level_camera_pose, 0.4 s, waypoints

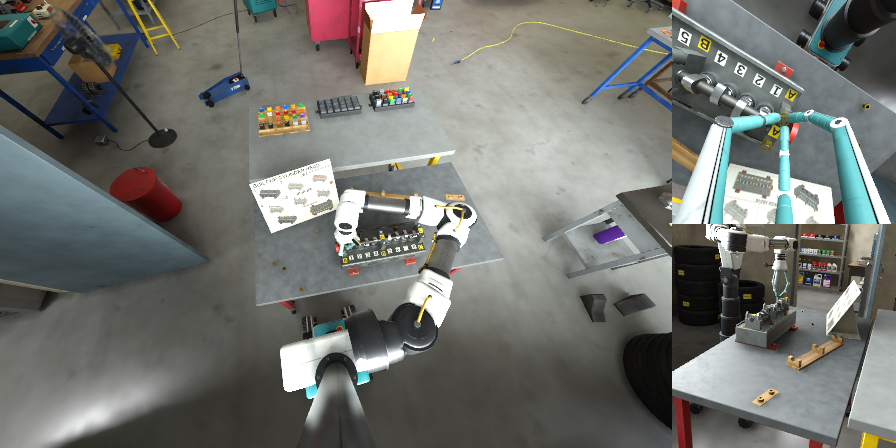R 34 952 367, 0 100 0, -98 0 -19, 12, tips 0 -12 199, 10 6 199, -10 7 199. Base. Camera 1137, 0 89 46, 100 0 0
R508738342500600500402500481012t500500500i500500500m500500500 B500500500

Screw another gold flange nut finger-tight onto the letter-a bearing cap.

R509738342500600500401500484000t500507498i490496497m510493497 B500499500
